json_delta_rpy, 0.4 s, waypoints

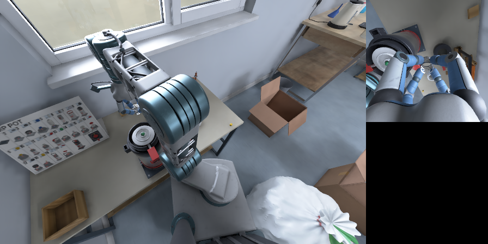R 397 311 339, 1 1 -100, 80 -60 0, 29, tips 0 -23 157, 23 0 157, 0 25 157, -25 0 157. Base. Camera 8 154 786, 53 -8 -84, -14 -99 0

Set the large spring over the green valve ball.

{"arm": {"position": {"x": -89.9, "y": -18.9, "z": 22.9}, "rotation": {"roll": -0.4, "pitch": 0.6, "yaw": 3.5}, "grip": 0.09, "thumb": {"thumb_x": 0.0, "thumb_y": 8.9, "thumb_z": -3.7}, "index": {"index_x": -13.8, "index_y": 0.0, "index_z": -5.9}, "middle": {"middle_x": 0.0, "middle_y": -14.8, "middle_z": -6.7}, "ring": {"ring_x": 13.8, "ring_y": 0.0, "ring_z": -5.9}}, "base": {"forward": 0.1, "left": 0.0, "turn_left": 0.0}}
